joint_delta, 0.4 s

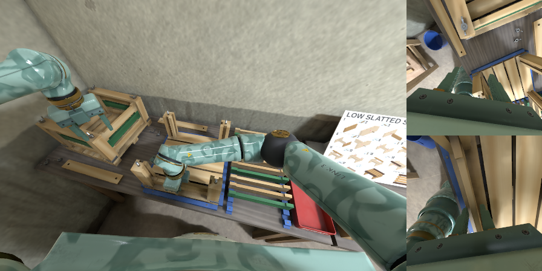R joints 70 -7 -101 86 -144 97 -13, 313 109 884, 0 0 -100, 99 -17 -1, 26. L joints 93 74 -87 111 127 -112 -65, 409 382 1081, 0 0 -100, 66 -75 0, 66. Torso joints 400. Base. Camera 122 5 1432, 64 3 -77, 5 -100 0

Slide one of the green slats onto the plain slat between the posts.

R586590549676532585518497 L500500500500499501500500 B500500500
